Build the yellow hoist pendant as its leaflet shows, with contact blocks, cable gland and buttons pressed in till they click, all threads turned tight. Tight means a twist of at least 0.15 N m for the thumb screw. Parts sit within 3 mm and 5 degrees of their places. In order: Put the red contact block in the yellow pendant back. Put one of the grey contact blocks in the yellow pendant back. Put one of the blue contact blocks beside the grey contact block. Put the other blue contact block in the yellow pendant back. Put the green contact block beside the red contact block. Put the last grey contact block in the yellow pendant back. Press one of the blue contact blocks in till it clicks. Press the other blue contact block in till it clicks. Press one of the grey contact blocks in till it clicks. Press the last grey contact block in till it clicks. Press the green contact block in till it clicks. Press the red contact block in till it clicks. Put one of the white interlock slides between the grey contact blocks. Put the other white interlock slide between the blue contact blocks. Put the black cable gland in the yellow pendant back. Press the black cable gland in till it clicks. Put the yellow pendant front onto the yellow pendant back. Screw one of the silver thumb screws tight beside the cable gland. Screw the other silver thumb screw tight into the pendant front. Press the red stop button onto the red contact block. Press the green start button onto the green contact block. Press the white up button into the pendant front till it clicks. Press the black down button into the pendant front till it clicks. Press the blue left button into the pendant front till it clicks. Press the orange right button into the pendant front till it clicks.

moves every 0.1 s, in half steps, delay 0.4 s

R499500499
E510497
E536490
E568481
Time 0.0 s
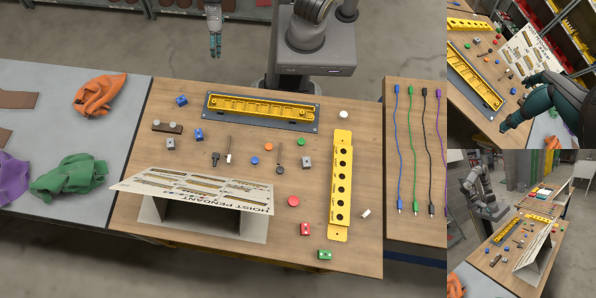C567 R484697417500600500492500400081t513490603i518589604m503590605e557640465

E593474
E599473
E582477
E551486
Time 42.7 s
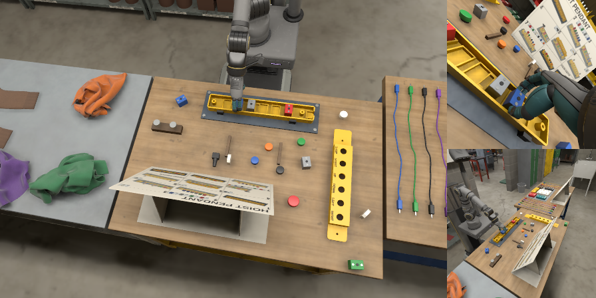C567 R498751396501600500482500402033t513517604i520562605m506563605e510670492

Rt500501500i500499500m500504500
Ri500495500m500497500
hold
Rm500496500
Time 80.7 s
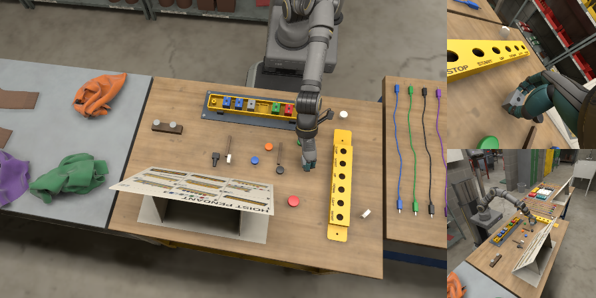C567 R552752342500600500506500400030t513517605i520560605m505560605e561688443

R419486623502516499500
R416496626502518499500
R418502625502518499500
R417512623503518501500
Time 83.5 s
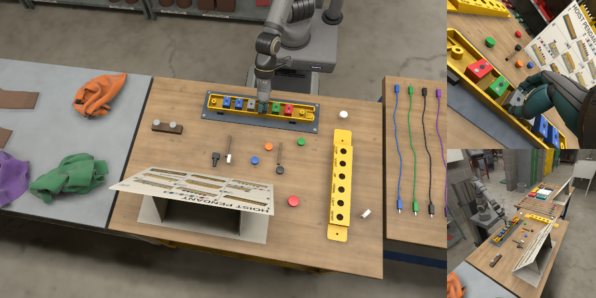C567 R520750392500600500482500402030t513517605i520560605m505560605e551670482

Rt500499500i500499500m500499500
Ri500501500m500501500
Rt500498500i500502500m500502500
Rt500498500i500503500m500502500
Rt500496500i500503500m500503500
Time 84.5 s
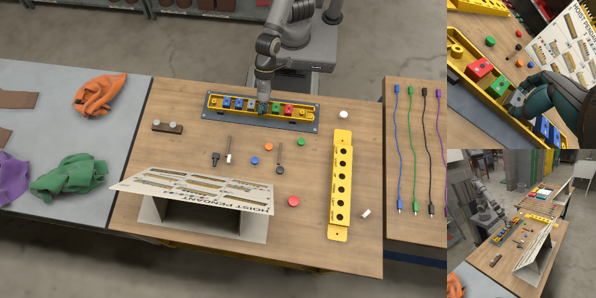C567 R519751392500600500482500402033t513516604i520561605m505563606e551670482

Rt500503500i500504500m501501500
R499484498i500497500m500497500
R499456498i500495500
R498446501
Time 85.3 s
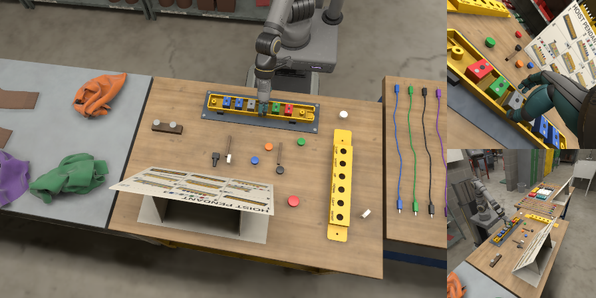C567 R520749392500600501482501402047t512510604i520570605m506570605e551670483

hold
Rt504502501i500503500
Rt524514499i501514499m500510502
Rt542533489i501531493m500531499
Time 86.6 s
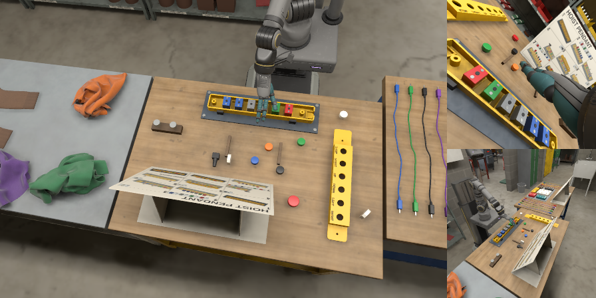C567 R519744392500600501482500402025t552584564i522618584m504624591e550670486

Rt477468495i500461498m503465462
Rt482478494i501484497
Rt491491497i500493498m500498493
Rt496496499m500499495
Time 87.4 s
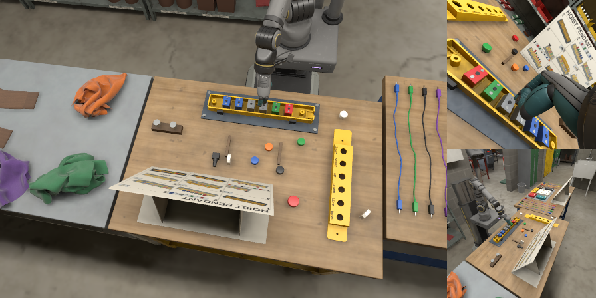C567 R519744392500600501482500402000t519539569i514542605m505537566e550670486

R371490525
R361504526
R379522522498498501500
R410540516
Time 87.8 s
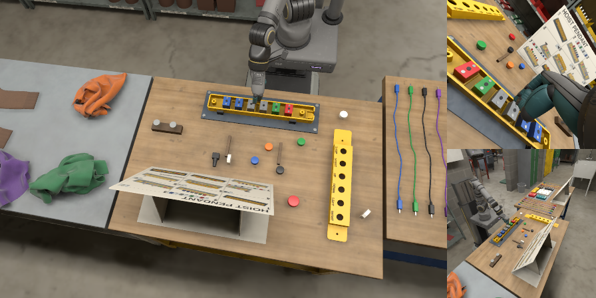C567 R513741393500600501482500402000t518537568i515540604m505536562e550670485

R446542510
R474530505
hold
hold
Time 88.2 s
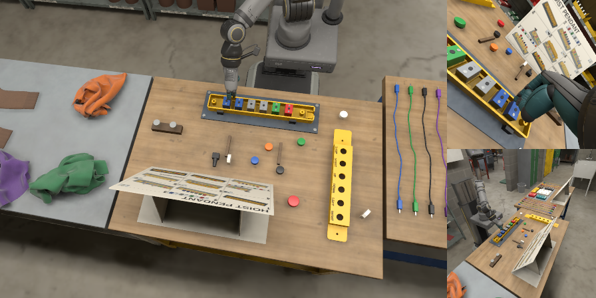C567 R491742398500600500483500401000t518537567i515539604m505536562e550671474

R500500500
hold
hold
hold
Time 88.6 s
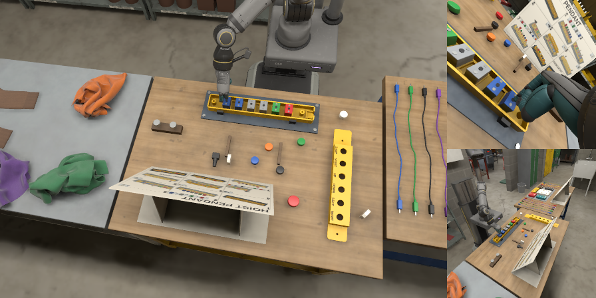C567 R487747398500600500483500401000t518537567i515539604m505536562e548673468

hold
R502500499
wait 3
R499506498
R499514498
R500522500e503506484
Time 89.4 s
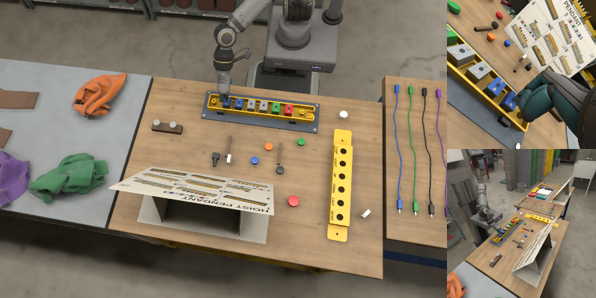C567 R487747398499600500483500401000t518537567i515539604m505536562e548673468

R500522500e503506484
R500522500e502506487
Ri500502501
R501506502
R507490502
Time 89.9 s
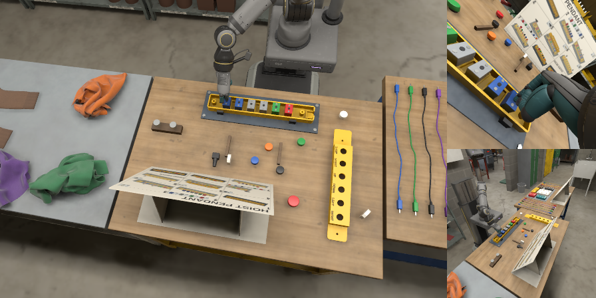C567 R487748398499600499483499401000t518537567i515538604m505536562e548673467

R542488494i499503501
R578490486i499502501
R572498488i500501500
R542510492
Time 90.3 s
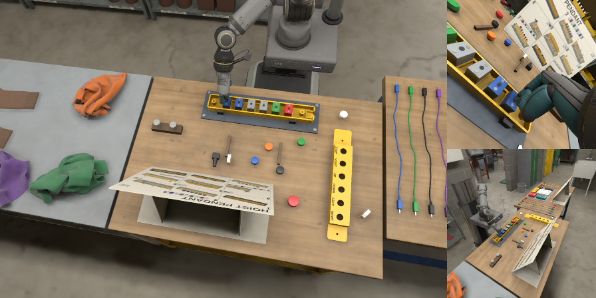C567 R487748398499600499483499401000t518537567i515539604m505536562e548674466

R514518497
R504522499
R500522500501500497500i500501500
R500520500i500501500
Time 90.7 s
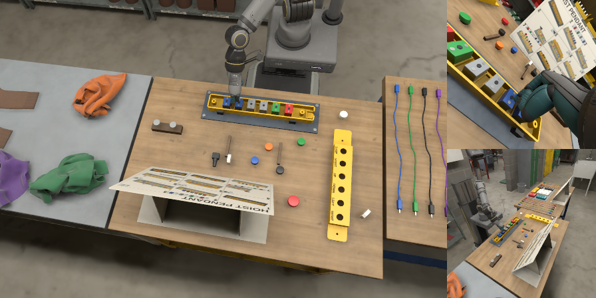C567 R497747397499600500483500401000t518537567i515539604m505536562e550672473

R503504501
R509488501i499502501
R544486493i499502501
R576486487i499503501
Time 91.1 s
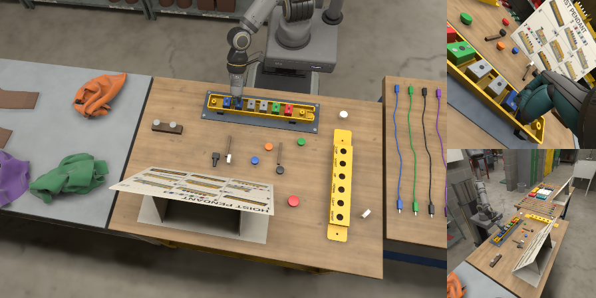C567 R497749396500600499483499402000t518537568i515537603m505536562e551671473

R571500486
R542510492
R512518498
R502522499500500500500
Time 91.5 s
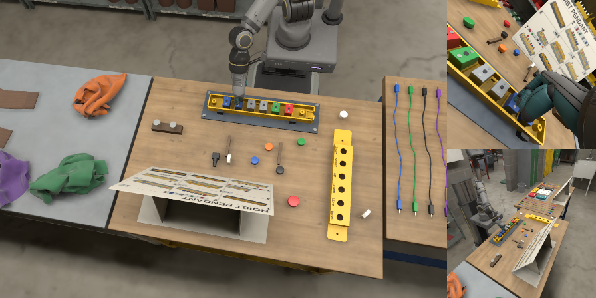C567 R501747396500600500483500401000t518537567i515539604m505536562e551671475

R500522500
Ri500502501
R503504501
R509490501i499504502
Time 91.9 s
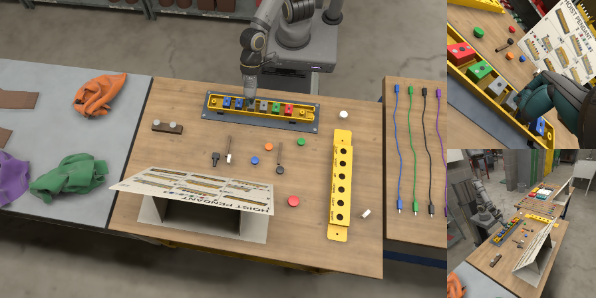C567 R509748395500600500483500401000t518537567i515538604m505536562e550670480

R545486495i499503501
R576488487i499503501
R569498487i500501500
R542510492
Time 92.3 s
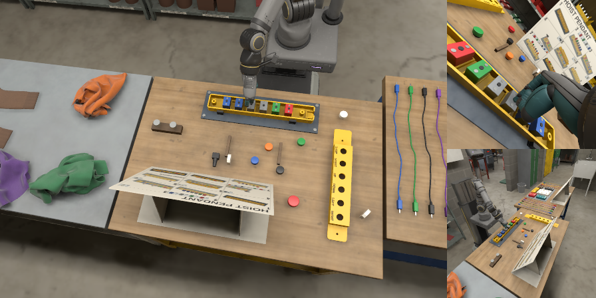C567 R508748394500600499483499402000t518537567i515538604m505536562e551670480

R514518497
R502522499i500499500
R500522500i499503501
Ri499503501
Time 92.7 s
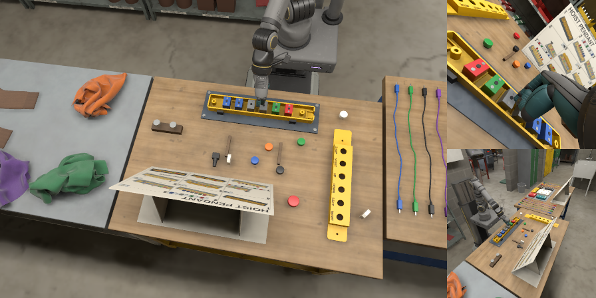C567 R519747393500600500483500401000t518537567i514540605m505536562e550670485

R503506503
R509490501i500502501
R545486495i499503501
R576488487i499503501
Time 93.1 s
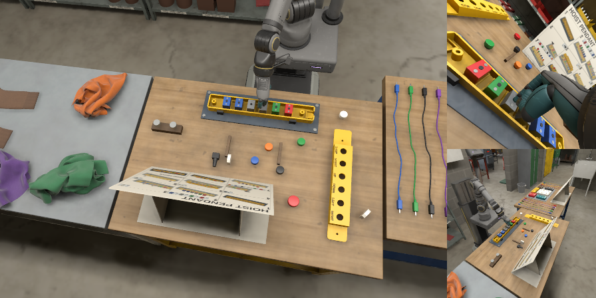C567 R519749392500600499483499402000t518537567i515537604m505536562e550670484

R570500489i500502501
R540510493
R514518497
R502520499
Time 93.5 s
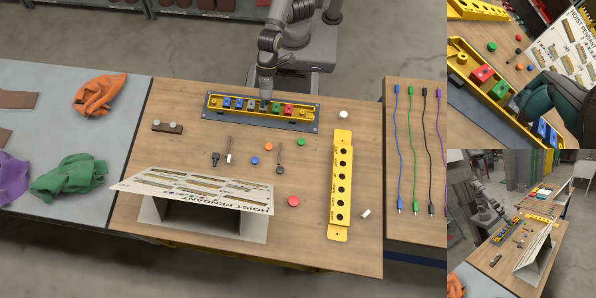C567 R523747392500600500483500401000t518537567i515539604m505536562e550670486

R500522500
hold
R501506502i499502501
R509490501i499503501
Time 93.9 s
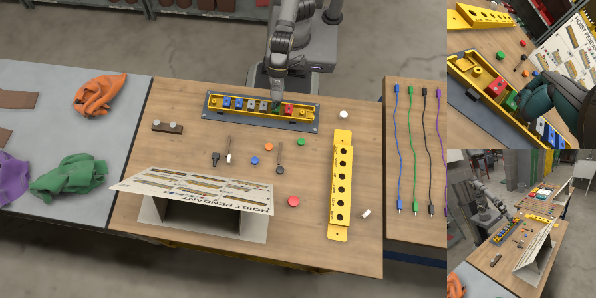C567 R530748391500600499483499402000t518537567i515539604m505536562e550670487

R543488496i499503501
R576488487
R569500487
R542510492i500499500
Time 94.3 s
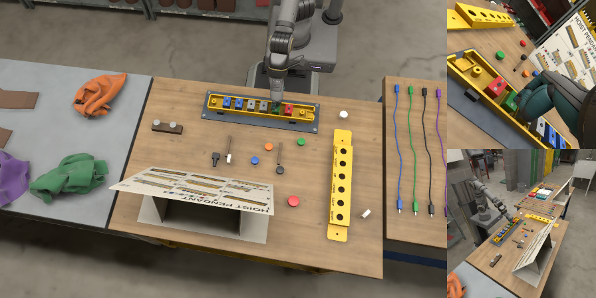C567 R530748391500600499483499402000t518537567i515539604m505536562e550670486

R514518497
R502522499
R500522500
hold
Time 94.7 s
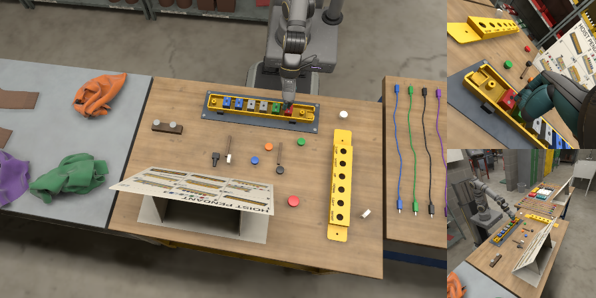C567 R540747389500600500483500401000t518537567i514541605m505536562e551670487

R503508501
R503496503i500502501
R503494503
R500494500
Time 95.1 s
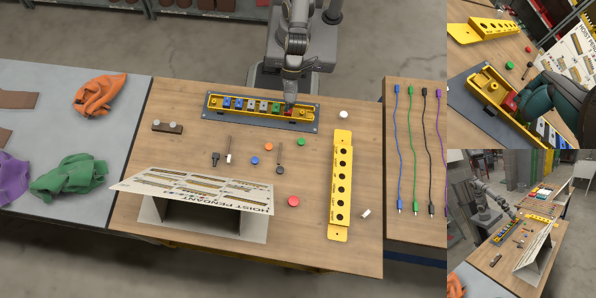C567 R541748389500600499483499402000t518537567i515539604m505536562e551670486

hold
hold
hold
hold
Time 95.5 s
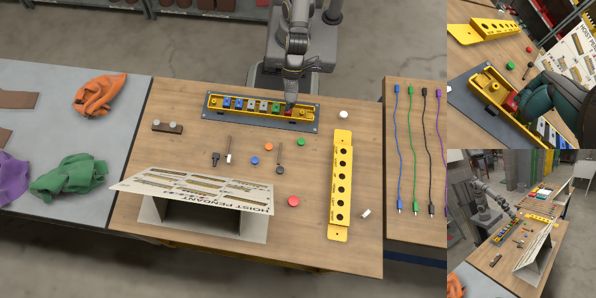C567 R542748389500600500483500401000t518537567i515541605m505536562e551670487

hold
hold
R498500501
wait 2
R497486499
R497472499
R497474499
R500484500
hold
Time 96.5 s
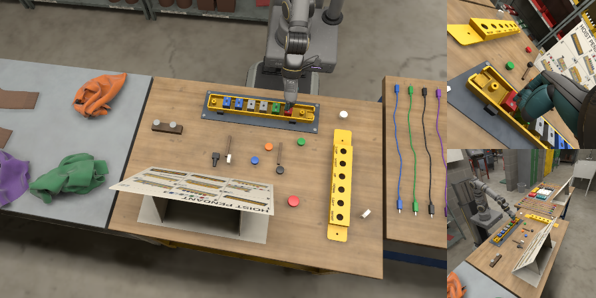C567 R541747389500600500483500401000t518537567i515540605m505536562e551670487

hold
hold
hold
Rt500500507i499507502
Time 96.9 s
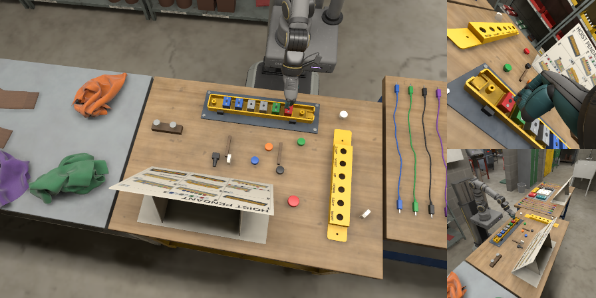C567 R541744389500600500483500401000t518537567i515540605m505536562e551670488

Rt498493525i498523504
Rt496473536i498539501
Rt495457529i499541497
Rt497460515i500530496
Rt498473502
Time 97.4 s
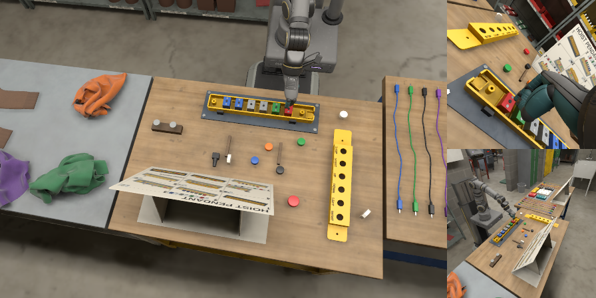C567 R541744389500600500483500401000t518537571i514544606m505536562e551670488

Rt499488498
hold
R497500499t500500501
R485496488t500509501i500495501
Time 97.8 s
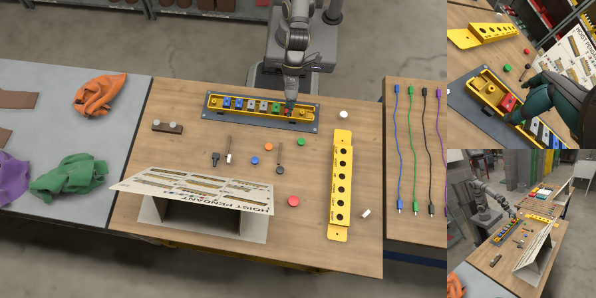C567 R541744389500600500483500401050t513497605i513584605m505536562e551670488

R464492470t501515501i500489501
R437490445t501511501i500487501
R411492425t501509500i500487500
R395494409t500504499i500494500
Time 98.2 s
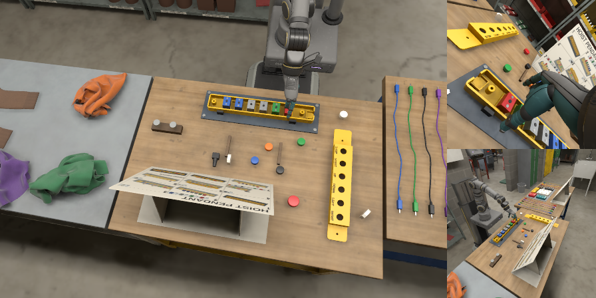C567 R541744389500600500483500401059t512490604i513589604m505536562e551670488

R385496404498498501500t499502498i499495500
R384498402t499496499i500497500
R384502402498498501500t500504500i500490500m500500499
R384504402t500501500i500499500m500501500
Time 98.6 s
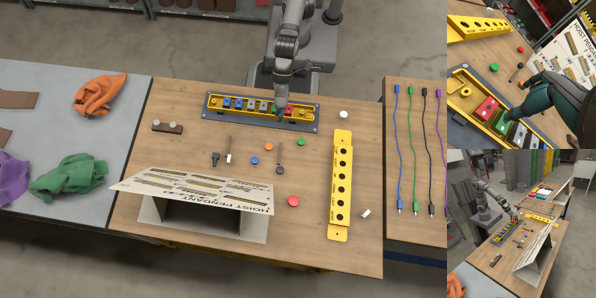C567 R530742380500600501483501402037t513505606i513573605m505536562e553670479

R384506400498498501500t500506500i500496500
R388514407t500502500i500504500m500500501
R400526416
R424540439
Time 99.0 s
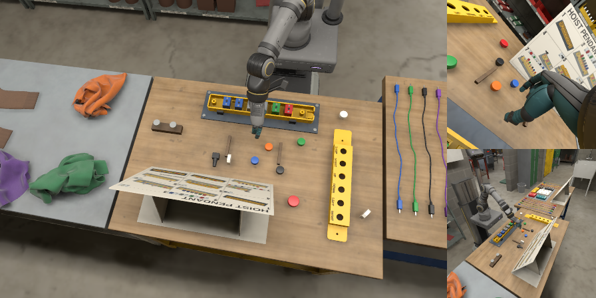C567 R511742363500600501484501401033t513506605i513567605m505536562e552677458

R454548465
R478540484
R492524494
hold
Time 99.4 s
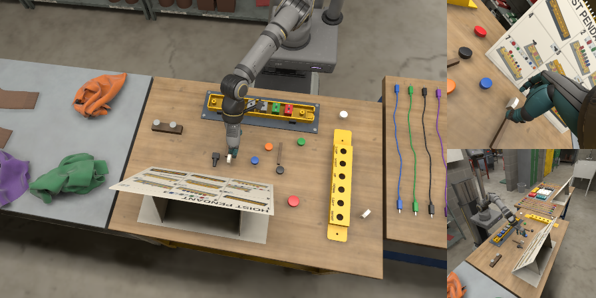C567 R493744348500600501485501401032t513509605i513569605m505537563e540694440

hold
R500500500
hold
hold
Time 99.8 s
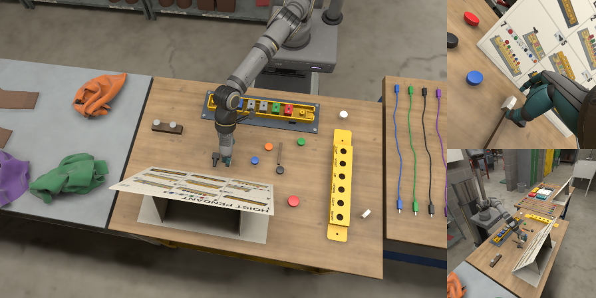C567 R489751345500600500485500401032t513509605i513570605m505536563e534702436

hold
hold
R501498502
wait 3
R500512500t500503500i500497500
R499522503t500504500i500495500
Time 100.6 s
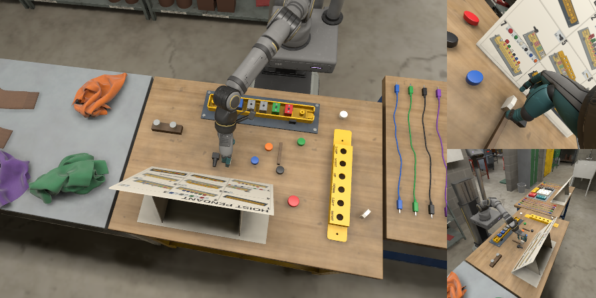C567 R489751345500600500485500401032t513509605i513570605m505536563e534702436

R499528503t500504500i500495500
R501526502t500504500i500495500
Rt500504500i500495500
Rt500504500i500495500
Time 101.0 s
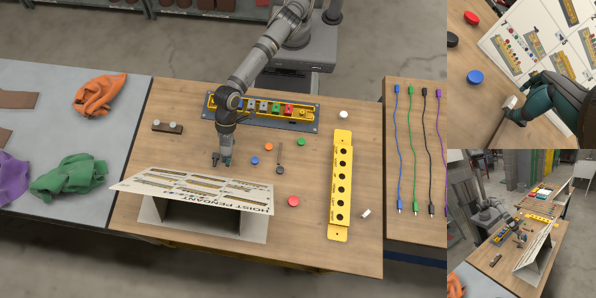C567 R489752345500600500485500401030t513510605i513569605m505536563e535702436

R500502500t500504500i500495500
Rt500505500i500495500
Rt500505500i500495500
Rt500505500i500495500
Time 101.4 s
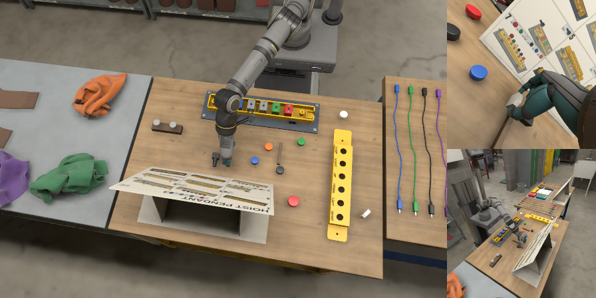C567 R489756345500600500485500401023t513514605i513562605m505536563e535702436

Rt500503499i500497499
Rt500507498i501493498m500500498
Rt501512497i502489497m500500497
Rt501513497i502488497
Ri501488497m500500497
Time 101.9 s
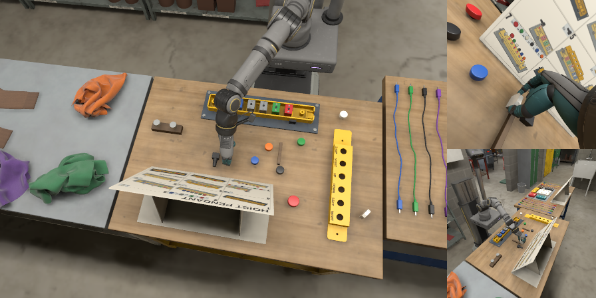C567 R489756345500600500485500401016t513518605i513558606m505536563e535702436

Rm500500497
hold
Rm500500497
R500484500
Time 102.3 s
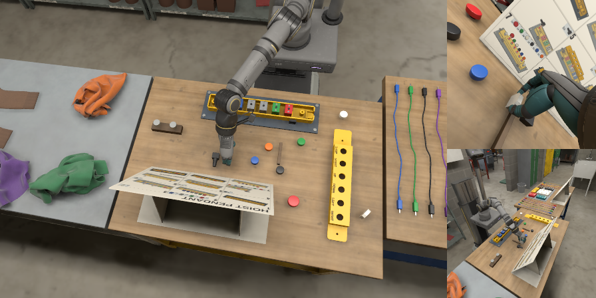C567 R489756345500600500485500401015t513519604i514557605m505536560e535702436

R500456500
R506424511i502488497m500500498e511480509
R517396530503502501500
R533394561504502505500
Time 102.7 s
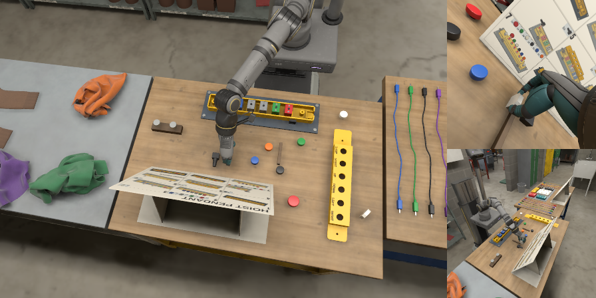C567 R489756345500600500485500401015t513519604i513557605m505537557e535702436

R550412591505502509500m500501498
R563444616508502510500
R572472630510502509500
R575492635510502509500
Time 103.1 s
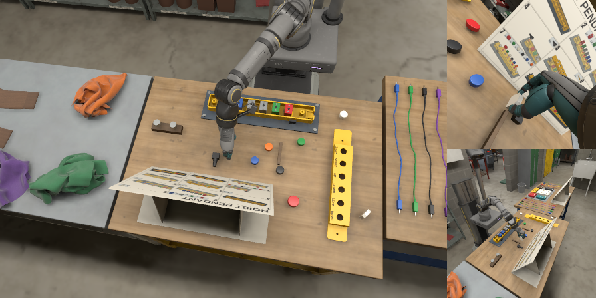C567 R491743348499600500484500401015t513519604i513557605m505537554e537699437

R576504637510502509500
R572516630510502509500
R564532613509502508500
R547544583508500506500
